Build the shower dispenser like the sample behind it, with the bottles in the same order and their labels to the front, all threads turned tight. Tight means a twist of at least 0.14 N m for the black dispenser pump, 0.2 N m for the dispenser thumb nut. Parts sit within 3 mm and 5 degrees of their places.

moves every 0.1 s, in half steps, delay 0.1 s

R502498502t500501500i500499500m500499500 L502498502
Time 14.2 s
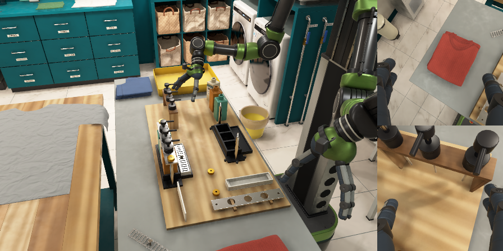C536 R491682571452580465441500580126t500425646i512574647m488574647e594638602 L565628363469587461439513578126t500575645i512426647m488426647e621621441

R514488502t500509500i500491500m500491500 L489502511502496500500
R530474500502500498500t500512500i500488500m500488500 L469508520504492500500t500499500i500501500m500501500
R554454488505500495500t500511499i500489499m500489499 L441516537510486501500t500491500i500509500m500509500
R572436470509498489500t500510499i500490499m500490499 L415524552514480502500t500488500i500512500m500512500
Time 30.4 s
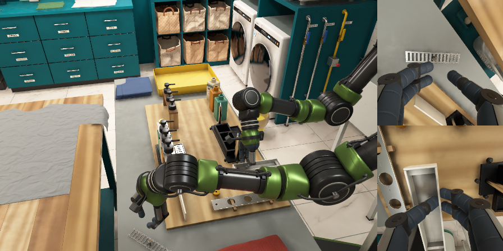C536 R550685452500600500484500599000t500491645i512506647m488506647e630649482 L468675384481598499419485556021t500520646i512482647m488482647e580631378

R552434567502550498500
R546446570500552498500
R540458571500552498500
R536466571500552498500
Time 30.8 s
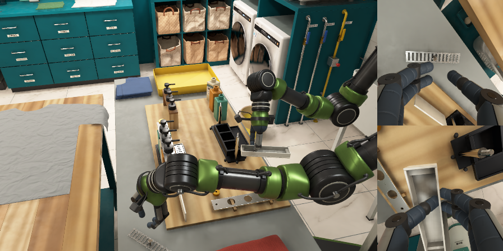C536 R558674462501600500511500599000t500491645i512506647m488506647e638653485 L468675384481598499419485556021t500520646i512482647m488482647e579631378

R530472572502552498500
R526478572502552498500
R523484573502552498500
R519486575502550498500
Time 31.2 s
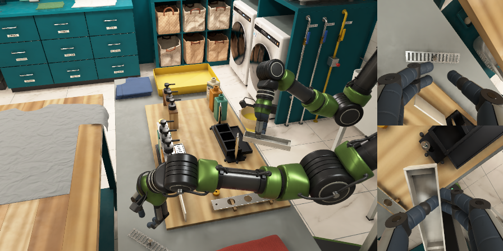C536 R563670473502600501539499592000t500491645i512506647m488506647e644655488 L468675384481598499419485556021t500520646i512482647m488482647e579631378

R517492575502550498500
R513494574502550498500t500511495i500490495m500489495
R509500576502552498500
R507504577502552500500
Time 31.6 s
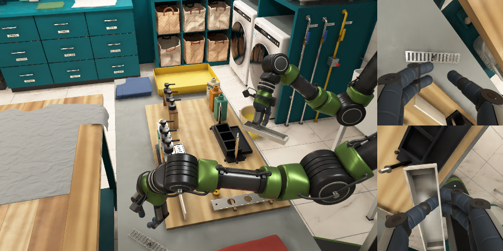C536 R565669485503600501563498577000t500491645i512506647m488506647e648656491 L468675384481598499419485556021t500520646i512482647m488482647e579631378

R503510577502552500500
R499516578502552500500
R492524580502552498500
R488532581502550498500
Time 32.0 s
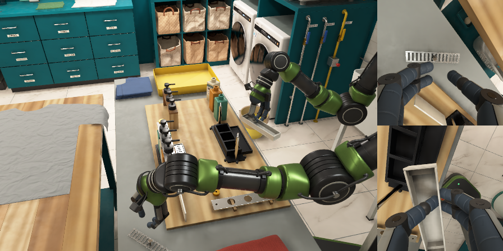C536 R565671499504600500585497552000t500491645i512506646m488506647e652657493 L468675384480598499419485556021t500520646i512482647m488482647e579631378

R478548580502550498500
R468566579502548500500
R460586568502540500500
R456598551502530500500
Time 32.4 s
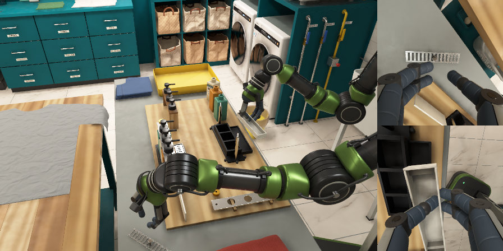C536 R561679510505600499595496531000t500491645i512506646m488506647e652657494 L468675384480598499419485556021t500520646i512482647m488482647e579631378

R462594530
R470576513
R483548504
hold
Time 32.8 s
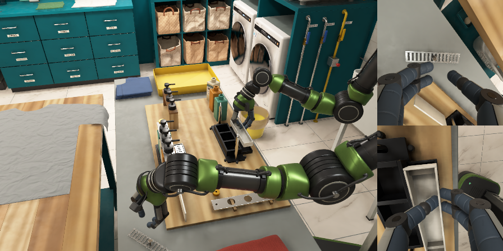C536 R554694516505600500598495521000t500491645i512506646m488506647e650657495 L468675384480598499419485556021t500520646i512482647m488482647e580631378

hold
R502502498500500502500
hold
hold
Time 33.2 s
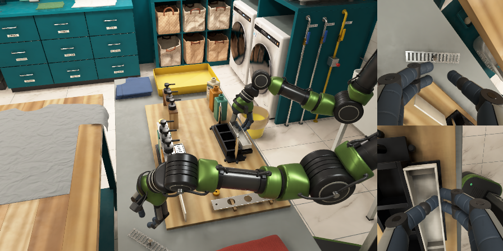C536 R554695516505600500598495521000t500491645i512506646m488506647e650657495 L468675384481598499419485556021t500520646i512482647m488482647e580631378

R500504498 L502498500
R500510498498502502500
R500514498
R502514498
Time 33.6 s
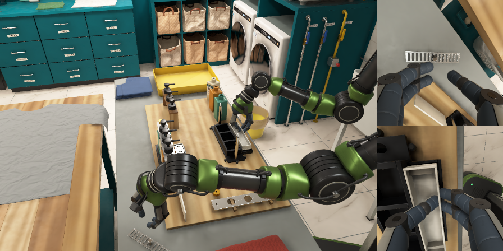C536 R554696515504600499598496521000t500491645i512506646m488506647e650657495 L468675384481598499419485556021t500520646i512482647m488482647e579631378

hold
R502504500
hold
hold
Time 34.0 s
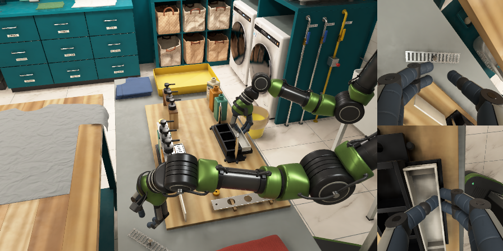C536 R554698515504600499598496520000t500491645i512506646m488506647e651657495 L468675384480598499419485556021t500520646i512482647m488482647e579631378

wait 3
R502498498
hold
hold
R500502500t500505498i500495498m500494497 L502512502500492500500
R500506500t500499500i500499500m500499500 L502528504500482500500
R500506500t500498500i500501500m500501500 L503548506500472500500
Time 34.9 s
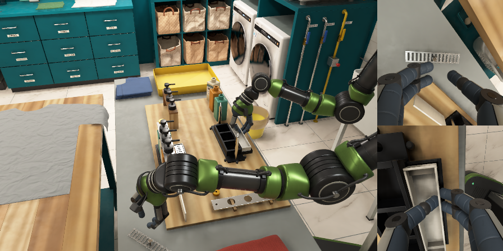C536 R554698515504600499598496520000t500491645i512507647m488507647e651657495 L468676384481598498417485554021t500520646i512482647m488482647e579631378

R502506500t500497500i500503500m500503500 L501560506500464500500
Rt500497500i500505500m500504500 L501558506500466502500
R502502500t500493500i500509500m500509500 L501546506500472502500
R502482500t500492501i500510501m500510501 L501528506
